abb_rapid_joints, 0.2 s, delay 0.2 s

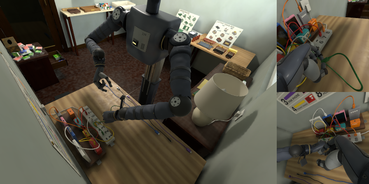R joints 29 43 -58 132 37 -54 113, 383 16 278, -16 89 -44, 88 -7 -47, 15, tips 15 26 125, 16 67 126, 6 43 74, -10 40 66, -22 39 60. L joints 68 40 -119 95 78 -10 22, 415 76 66, -31 -27 -91, -73 69 5, 0, tips 18 -36 106, 20 -55 108, 7 -45 63, -10 -42 56, -22 -42 51. Torso joints 885. Base. Camera 708 497 856, -56 -42 -72, -69 71 12
T_ROB_R: MoveAbsJ [28.8,43.0,-58.0,131.9,36.8,-54.3,112.9], vmax, fine, tool0;
T_ROB_R: g_MoveTo 14.8;
T_ROB_R: Set_thumb [15.0,25.6,124.6];
T_ROB_R: Set_index [15.6,67.4,126.0];
T_ROB_R: Set_middle [6.2,43.4,74.3];
T_ROB_R: Set_ring [-10.0,40.0,66.4];
T_ROB_R: Set_little [-21.7,39.1,59.8];
T_ROB_L: MoveAbsJ [67.7,39.9,-118.9,95.0,77.6,-10.4,21.6], vmax, fine, tool0;
T_ROB_L: g_MoveTo 0.0;
T_ROB_L: Set_thumb [18.4,-35.9,105.7];
T_ROB_L: Set_index [19.7,-55.4,107.6];
T_ROB_L: Set_middle [6.5,-44.7,62.7];
T_ROB_L: Set_ring [-10.1,-42.2,56.2];
T_ROB_L: Set_little [-21.8,-41.5,50.7];
Set_torso [885.1];
Set_base [0.0,0.0,0.0];

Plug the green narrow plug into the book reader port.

T_ROB_R: MoveAbsJ [28.7,43.1,-58.0,131.8,36.7,-54.0,112.8], vmax, fine, tool0;
T_ROB_R: g_MoveTo 14.7;
T_ROB_R: Set_thumb [15.2,25.5,124.6];
T_ROB_R: Set_index [15.5,67.6,126.0];
T_ROB_R: Set_middle [5.6,43.6,74.2];
T_ROB_R: Set_ring [-10.0,39.9,66.5];
T_ROB_R: Set_little [-21.5,39.1,59.9];
T_ROB_L: MoveAbsJ [66.0,47.2,-113.2,99.3,86.9,-13.3,26.1], vmax, fine, tool0;
T_ROB_L: g_MoveTo 0.4;
T_ROB_L: Set_thumb [20.1,-47.1,99.6];
T_ROB_L: Set_index [20.7,-44.9,101.0];
T_ROB_L: Set_middle [6.5,-44.7,62.6];
T_ROB_L: Set_ring [-10.5,-41.7,56.9];
T_ROB_L: Set_little [-21.4,-41.5,50.6];
Set_torso [886.5];
Set_base [0.2,0.0,0.0];
